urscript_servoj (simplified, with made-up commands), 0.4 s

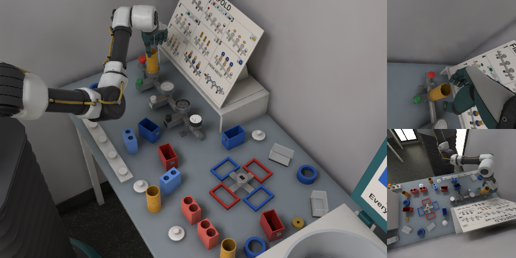R joints 33 31 79 26 -77 3, 575 -464 196, 0 0 -100, 99 -16 0, 53, tips 15 13 124, 21 81 126, 4 81 125, -12 81 122, -28 83 109. Torso joints 424. Base. Camera -709 -597 1186, 67 -1 -74, -1 -100 0
servoj([0.5832, 0.5435, 1.3765, 0.4595, -1.3376, 0.0441])
rq_move(115)
set_thumb([0.015, 0.013, 0.124])
set_index([0.021, 0.081, 0.126])
set_middle([0.004, 0.081, 0.125])
set_ring([-0.012, 0.081, 0.122])
set_little([-0.028, 0.083, 0.109])
set_torso([0.424])
set_base([0.000, 0.000, 0.0000])

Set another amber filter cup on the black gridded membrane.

servoj([0.4719, 0.7660, 1.4725, 0.8256, -1.3313, -0.1427])
rq_move(114)
set_little([-0.027, 0.083, 0.109])
set_base([0.000, 0.000, 0.0003])
